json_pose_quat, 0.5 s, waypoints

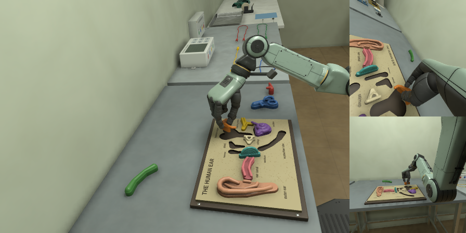R 585 65 79, 6 1 -100, 81 58 5, 4, tips 19 40 149, 21 72 150, 8 54 76, -14 51 68. Camera 548 853 583, 22 -84 -50, -97 -17 -14
{"arm": {"position": [0.585, 0.065, 0.079], "rotation": [0.022, 0.459, 0.888, 0.018], "gripper": 0.004, "thumb": [0.019, 0.040, 0.149], "index": [0.021, 0.072, 0.150], "middle": [0.008, 0.054, 0.076], "ring": [-0.014, 0.051, 0.068]}}

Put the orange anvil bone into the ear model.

{"arm": {"position": [0.556, 0.110, 0.078], "rotation": [0.012, 0.141, 0.990, 0.020], "gripper": 0.000, "thumb": [0.021, 0.047, 0.147], "index": [0.022, 0.065, 0.148], "ring": [-0.013, 0.050, 0.069]}}
